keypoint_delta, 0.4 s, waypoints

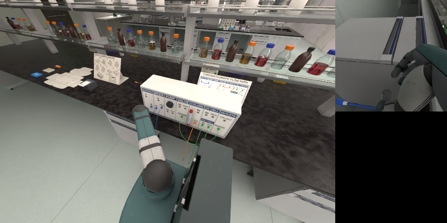R -148 929 476, 27 70 66, -86 -13 49, 16, tips 17 25 106, 17 69 108, 7 43 74. Base. Head -66 46. Camera 1559, 0 72 70, 100 0 0

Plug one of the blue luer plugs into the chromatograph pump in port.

R524612500522459524527468517t500500500i499500500m500500500 E501500
